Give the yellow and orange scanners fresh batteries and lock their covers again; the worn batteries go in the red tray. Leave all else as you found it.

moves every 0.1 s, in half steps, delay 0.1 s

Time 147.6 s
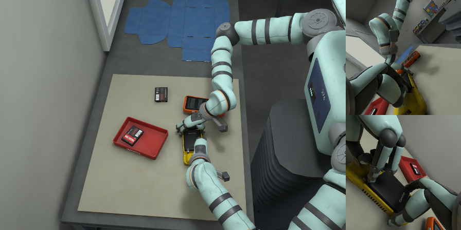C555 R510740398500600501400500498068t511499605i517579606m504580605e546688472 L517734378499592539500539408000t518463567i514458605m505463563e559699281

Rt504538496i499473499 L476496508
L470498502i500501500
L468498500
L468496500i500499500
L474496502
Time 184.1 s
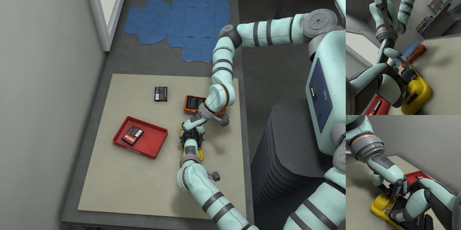C555 R509731384501594466400499495030t513510605i512568605m505537562e548692473 L508736379497591541504541409000t518463567i515460605m505463563e557703286

Li500502499
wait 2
R500506500500498500500
R500514498
R500514498500500502500
R500512500
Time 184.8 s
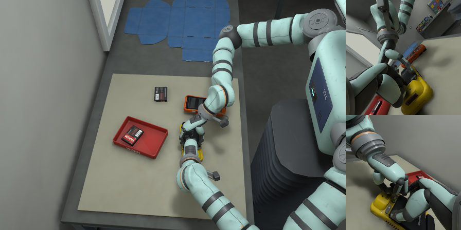C555 R509733384501594466400499494030t513510605i512568605m505537562e549693473 L509736379497591541504541409000t518463567i515460604m505463563e557703286

R498508502
R498508502
Ri500495501
hold
R500510500i500498500
R500510500t501521497i502480496m500500499
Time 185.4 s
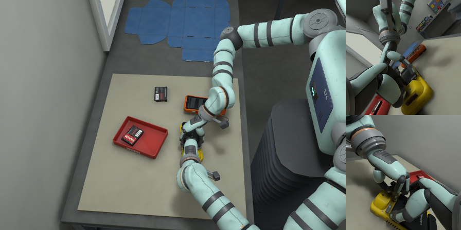C555 R509734384499594465400498495031t514509605i513567606m505537562e549694473 L509736379497591541504541409000t518463567i515460604m505463563e556703286

Rt503543485i505460484m500500497
Rt507557469i509447467
R500508500m500500497
R500502500m500500497 Li500501499
R496498500
R494496500i508445468m500500497 Li500501499
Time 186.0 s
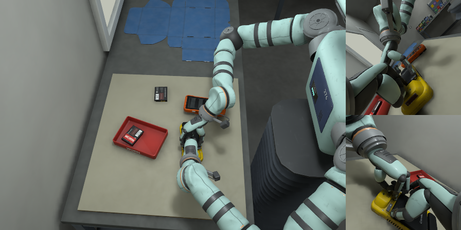C555 R510734384500594466400498494028t514513605i513570605m505537558e549694473 L509736379497591541504541409000t518463567i515460604m505463563e556703286

R496494500 Li500500499
R496492500
R496490500m500500498 Li500500499
R496488500 Li500500499
Li500500499
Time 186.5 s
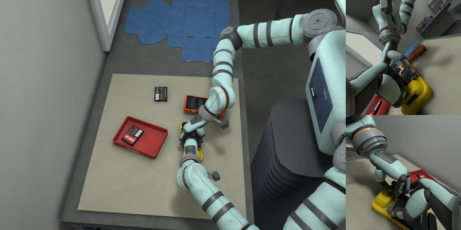C555 R510734384501594466400499495028t514513604i513570604m505537555e549694473 L508736379497591541504541409000t518463567i515460604m505463563e556703286

R496486500500500502500m500501499 Li500500499
Li500499499
R496490502t506541469i507462473
R500494500t505532475i507468477 Li500499500
R502498500t497491507i498511507m500499509 Li500498500m500500499
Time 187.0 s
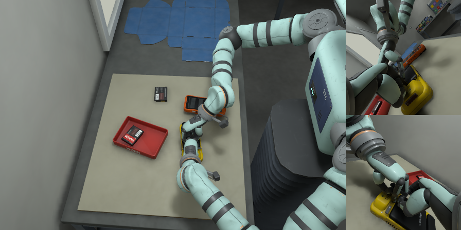C555 R509733384501594466400499495000t516538598i515544598m505538553e548693473 L509736379497591541504541409000t518463567i514460604m505463563e557703286

Rt496488508i498506504 Li500498500
Rt497491506i499503503 Li499497500
Rt499497502i500498501m500500503 L500498502500500500500i499497500
R498500502t500502500i501495500 Li499497500
Rt500505500i501494500
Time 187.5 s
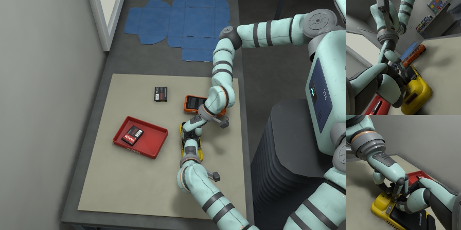C555 R509733383501594466400499495000t512532605i513552606m505537562e549693473 L509736379497591541504541409000t518463567i514459605m505463562e557703286

Ri501494500 Li500498500
Ri501493499
Rt500501500
Rt500492501i500501500
Rt500479501i499514500 Lm501500501
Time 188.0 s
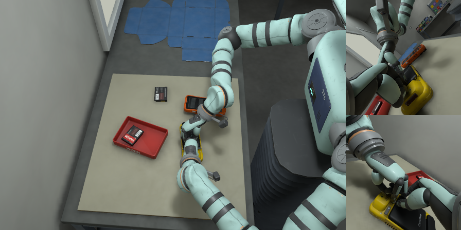C555 R508733384501594466400499495000t513536605i513549607m505536562e549693473 L509735379497591541504541409000t518463567i515460604m505464562e557703286

Rt500473500i499522499
Rt500478499i500520498
Ri500512498
Rt500495499i500504499 Li499497500m499500500
hold
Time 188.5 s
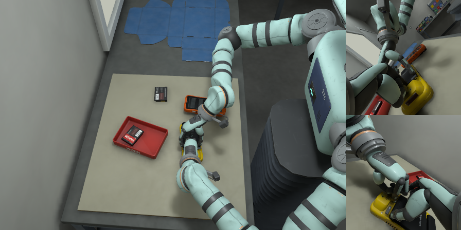C555 R509733383501594466400499495033t513509605i513571605m505536563e549693473 L508736379497591541504541409000t518463567i515460604m506464563e557703286

Li499497500
Li499497500
R502496502 Li499496500
R506494500 L504496500496500500500i499496500
R508490498 L506490498494502500500i499496500
R508484500 L504474496i499497500
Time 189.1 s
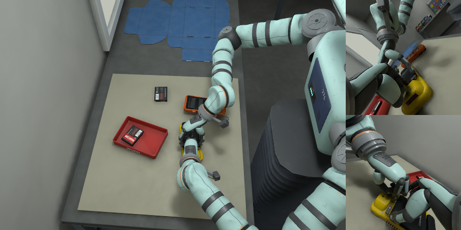C555 R509732383501594466400499495035t512507604i513572605m505536563e549693473 L509735379497592539504539408000t518463567i514460605m505464562e557702286

R506480500 L504464498i500499500
L504474500
R502494502 Li500499500
Li500499500
Li500499500
Li500499500
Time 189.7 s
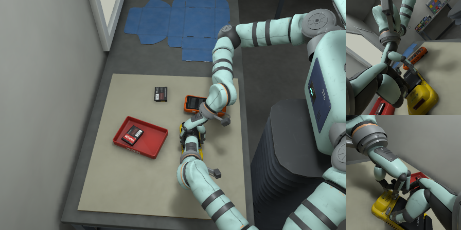C555 R510730383501594466400499495035t512507604i513572605m505536563e548692473 L509730378497592539503539408000t518463567i515462604m505464562e555699284

Li499500500
R504498500500502500500 Li499500500
R506498500 Li500499501
Li500498501
hold
L502496502
Rt500501500i500499500
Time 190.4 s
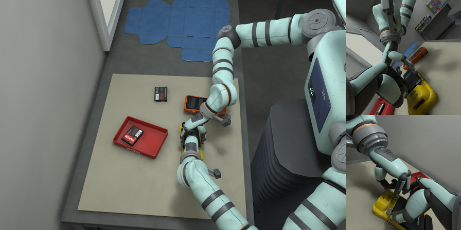C555 R510730383500594466400499495035t512507604i513572605m505536563e548692473 L509730378497592539503539408000t518463567i515460605m505464562e556699284

R498500504t500507500i500493500 L502502502500498500500
R494506508500498500500t502524496i502476497m500500498 L500510506
R496508508t501508500i501492500m500500499 L500514506500498500500
Rt500494500i500506500m500500501 L500516504
Ri499512501m500500501 L502514502
L502510500
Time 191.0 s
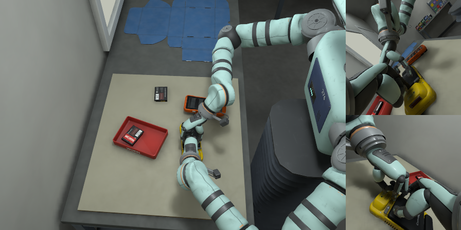C555 R509731384501594466400499495018t513518604i513561605m505536562e549693474 L509734379497592539505539408000t518463567i515460605m505464562e556701285

L502508500
L502506502
L502506502
L502508502
L502510502
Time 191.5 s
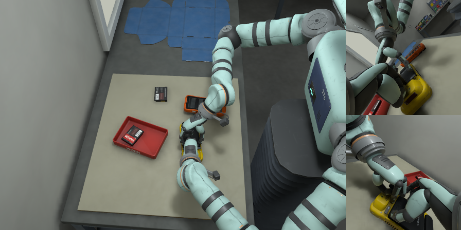C555 R509731384501594466400499495030t513510604i513568605m505536562e549693474 L508736379497592539505539408000t518463567i515460605m505464562e556702286

L502514504
R500502500 L502518504
R500510498 L502520504i499500500
R500514498
R498514500 Lt500501501
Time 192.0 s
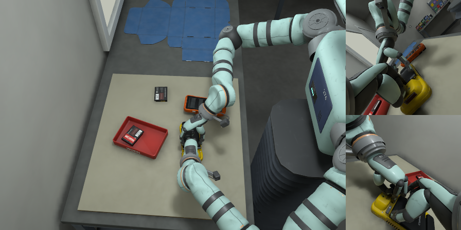C555 R510732384501594466400499495030t513510604i513568605m505536562e549693473 L509736379497592540505540408000t517462567i514460605m505464562e556703286

R498510502
R500508502
Rt500502500
Rt500506500
hold
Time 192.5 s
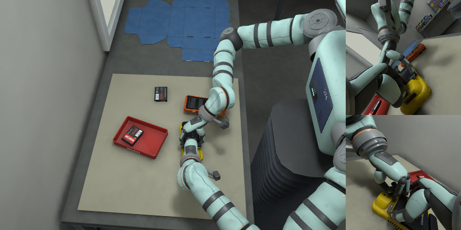C555 R509734383500594466400498495030t513511604i513569605m505536562e549695473 L509736379497592540505540408000t517463567i514460605m505464562e556703287

Rt500501500 Lt501501501
Rt501525495i502475495m500500498
Rt504545482i505455482m500500497
Rt507556469i508446469
Rt507556468m500500497
hold
Rm500500497
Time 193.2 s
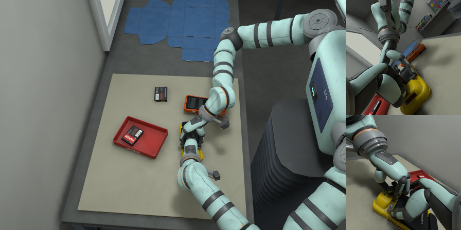C555 R510734384501594466400499494028t514513605i514571605m505536559e549695473 L509736379497592539505539408000t518463567i514460605m505464562e556703287

R496506502
Lt500501501
Rm500500498
hold
R494504502
R494502502m500501498
R494500502 Lt499502501
R494498502
hold
R496496502
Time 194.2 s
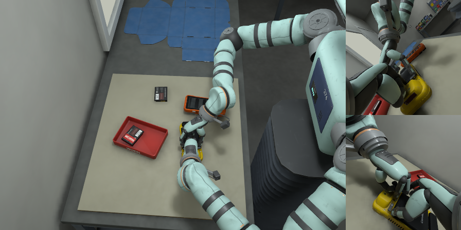C555 R510734384501594466400499494028t514514604i514572604m505538553e549695473 L509736379497592539505539408000t518463567i514460604m505464562e556703287

R496494502 Li500499500
Lt500501502
R494492502 Li499498500
hold
R496492502 Li499497500
R496490502
hold
Lt499502502
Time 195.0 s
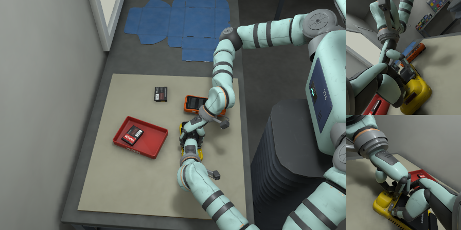C555 R510734383502594466400500494028t514515604i513572604m505538553e549694473 L508736379497592539505539408000t518463567i514460604m505464562e556702287

hold
Li499497500
R496488502 Li499496500
hold
Li499495501
Li499495501
hold
Lt500503503i499494501
R496486502
R496482502 Li499493501
R496480502
R498486502 Li498492501
R502490500t504526480i507464474
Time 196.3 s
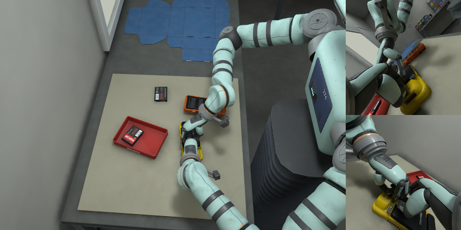C555 R510732384501594466400499495000t515534600i514552601m505538553e549693473 L508736379497592539505539408000t518463567i514460605m505464563e556702286

Rt504526481 Li498491501
Rt497486509i498507505m500499509
Ri498505504 Lm501500499
Ri499502502 Li498491502
R500500502500500500500i500497501 L500498502500500500500i498490502
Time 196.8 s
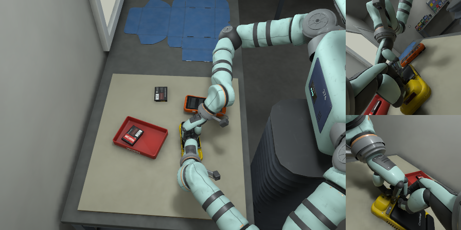C555 R509732384501594466400499495000t513536602i513553605m505536560e549693473 L509736379496592539504539408000t518462567i514459605m505463563e556703286

R498500502t500499501i501494500 Li498490502
Rt500502501i501493500 Li498491501
Rt500504500i501492499 Lt499502502
Rt500505500i501491499
R506496502t500495500i500499499 Lm501500501
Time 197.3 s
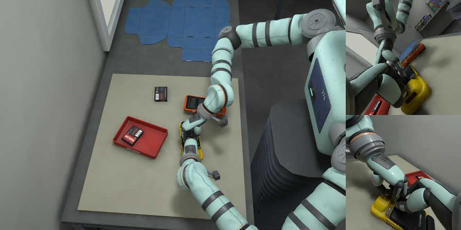C555 R509732384501594466400500495000t513532605i513552607m505536562e548693473 L508736379496592539504539408000t518464568i514458605m505464562e556702286

R508492504t500488500i500506498 Lt499502501
R510490504498500502500t500482500i500512497
Rt500481500i501518497 Lt500501501m500499500
Rt500482500i501522497
Ri500512500 Lt500501500m499500500
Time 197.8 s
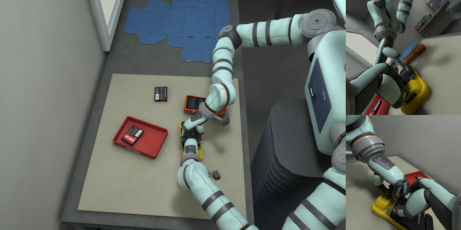C555 R510731384501594466400499495020t513517605i513564604m505537562e549693474 L509736379496592539504539408000t517464569i514458605m506463562e556702286

Ri500503501
Ri500497502 Lt500501500
Lt500500501
Rt500499500i500500501
Rt500495500i500506501
